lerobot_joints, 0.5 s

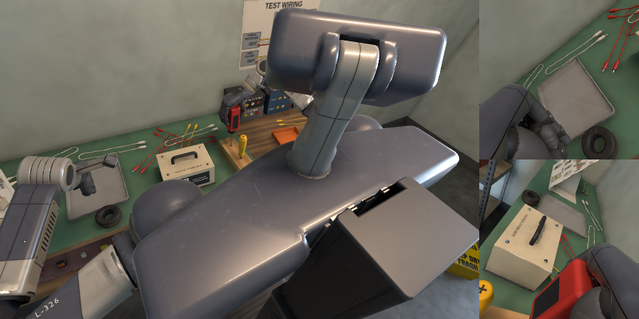R joints 40 72 -61 73 102 -88 -48, 522 -139 209, -10 13 -99, 18 98 11, 35, tips 5 14 123, 20 63 126, 6 67 127, -14 55 122, -28 56 109. L joints 101 91 -81 120 83 -62 21, 393 369 219, 0 0 -100, -100 0 0, 0, tips 21 -44 80, 18 -48 125, 6 -43 74, -10 -40 66, -22 -39 59. Torso joints 528. Base. Camera -118 230 789, 57 -38 -73, -48 -87 8
{"right_j1.pos": 40.0, "right_j2.pos": 72.0, "right_j3.pos": -61.1, "right_j4.pos": 72.7, "right_j5.pos": 101.5, "right_j6.pos": -88.2, "right_j7.pos": -48.2, "right_grip.pos": 37, "right_thumb_x.pos": 5.4, "right_thumb_y.pos": 14.4, "right_thumb_z.pos": 123.1, "right_index_x.pos": 20.3, "right_index_y.pos": 63.0, "right_index_z.pos": 126.2, "right_middle_x.pos": 5.5, "right_middle_y.pos": 66.6, "right_middle_z.pos": 127.4, "right_ring_x.pos": -13.6, "right_ring_y.pos": 55.4, "right_ring_z.pos": 121.7, "right_little_x.pos": -27.7, "right_little_y.pos": 56.4, "right_little_z.pos": 109.3, "left_j1.pos": 101.4, "left_j2.pos": 91.4, "left_j3.pos": -81.1, "left_j4.pos": 120.1, "left_j5.pos": 82.6, "left_j6.pos": -62.0, "left_j7.pos": 21.5, "left_grip.pos": 0, "left_thumb_x.pos": 21.4, "left_thumb_y.pos": -43.8, "left_thumb_z.pos": 80.3, "left_index_x.pos": 17.6, "left_index_y.pos": -47.7, "left_index_z.pos": 124.5, "left_middle_x.pos": 6.1, "left_middle_y.pos": -43.4, "left_middle_z.pos": 74.2, "left_ring_x.pos": -9.8, "left_ring_y.pos": -40.3, "left_ring_z.pos": 66.0, "left_little_x.pos": -22.2, "left_little_y.pos": -38.8, "left_little_z.pos": 59.5, "t1.pos": 528.0, "forward.pos": 0.0, "left.pos": 0.0, "turn_left.pos": 0.0}

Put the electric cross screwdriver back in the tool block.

{"right_j1.pos": 40.9, "right_j2.pos": 67.4, "right_j3.pos": -64.1, "right_j4.pos": 72.4, "right_j5.pos": 98.9, "right_j6.pos": -85.1, "right_j7.pos": -52.0, "right_grip.pos": 21, "right_thumb_x.pos": 12.7, "right_thumb_y.pos": 49.3, "right_thumb_z.pos": 115.0, "right_index_x.pos": 19.7, "right_index_y.pos": 42.2, "right_index_z.pos": 118.0, "right_middle_x.pos": 4.6, "right_middle_y.pos": 51.8, "right_middle_z.pos": 121.7, "right_ring_x.pos": -13.5, "right_ring_y.pos": 54.9, "right_ring_z.pos": 121.6, "right_little_x.pos": -27.6, "right_little_y.pos": 56.3, "right_little_z.pos": 109.3, "left_j1.pos": 101.5, "left_j2.pos": 91.5, "left_j3.pos": -81.0, "left_j4.pos": 120.1, "left_j5.pos": 82.8, "left_j6.pos": -62.1, "left_j7.pos": 21.4, "left_grip.pos": 0, "left_thumb_x.pos": 22.0, "left_thumb_y.pos": -44.7, "left_thumb_z.pos": 81.2, "left_index_x.pos": 16.9, "left_index_y.pos": -48.1, "left_index_z.pos": 124.2, "left_middle_x.pos": 6.1, "left_middle_y.pos": -43.4, "left_middle_z.pos": 74.1, "left_ring_x.pos": -9.8, "left_ring_y.pos": -40.2, "left_ring_z.pos": 66.2, "left_little_x.pos": -22.4, "left_little_y.pos": -39.0, "left_little_z.pos": 59.6, "t1.pos": 527.2, "forward.pos": 0.0, "left.pos": 0.0, "turn_left.pos": 0.0}
